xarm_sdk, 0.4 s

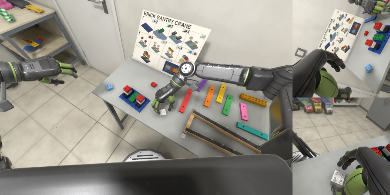R 342 -105 842, -37 -5 -93, -12 99 -1, 43, tips 15 18 124, 23 76 125, 7 76 125, -10 40 66, -21 39 59. L 428 306 1007, 46 -9 -88, -38 88 -29, 44, tips 15 -17 124, 24 -76 125, 6 -77 125, -10 -40 66, -21 -39 59. Base. Head -3 57. Camera 91 -3 1358, 54 -3 -84, -5 -100 0
right.set_servo_cartesian([342.2, -105.4, 842.5, -179.7, -22.0, -173.0])
right.set_gripper_position(382)
right.move_thumb(14.9, 17.6, 123.9)
right.move_index(23.5, 75.7, 125.4)
right.move_middle(6.6, 75.8, 125.4)
right.move_ring(-9.8, 39.9, 66.2)
right.move_little(-21.0, 39.3, 59.3)
left.set_servo_cartesian([427.7, 306.0, 1007.0, -161.8, 21.4, -149.6])
left.set_gripper_position(391)
left.move_thumb(15.0, -17.4, 124.2)
left.move_index(24.1, -76.4, 125.5)
left.move_middle(6.1, -76.7, 125.0)
left.move_ring(-9.7, -40.2, 65.9)
left.move_little(-21.2, -38.7, 59.5)
base.move(0.0, 0.0, 0.0)
head.move(-2.9, 57.2)

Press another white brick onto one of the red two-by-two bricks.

right.set_servo_cartesian([342.9, -105.4, 829.5, -179.6, -22.0, -173.1])
right.set_gripper_position(301)
right.move_thumb(14.9, 22.6, 124.9)
right.move_index(23.5, 70.7, 125.4)
right.move_middle(6.6, 70.8, 125.4)
right.move_ring(-9.9, 40.6, 65.4)
right.move_little(-20.8, 39.4, 59.3)
left.set_servo_cartesian([427.9, 306.1, 1007.0, -161.8, 21.3, -149.6])
left.set_gripper_position(392)
left.move_thumb(15.4, -18.1, 124.3)
left.move_index(24.1, -75.8, 125.3)
left.move_ring(-9.8, -40.3, 65.6)
left.move_little(-20.9, -38.8, 59.1)
head.move(-2.8, 57.2)
